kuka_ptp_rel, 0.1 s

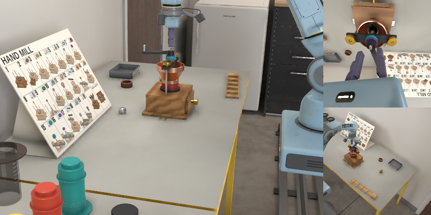R joints 18 24 27 94 -33 76 -25, 557 13 996, 0 0 -100, -27 96 0, 32. Torso joints 427. Base. Camera 230 1432 1312, 23 -91 -35, -97 -25 2

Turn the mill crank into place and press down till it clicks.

PTP_REL {A1 0.04, A2 0.04, A3 -0.02, A4 0.30, A5 0.10, A6 -0.41, A7 0.16}
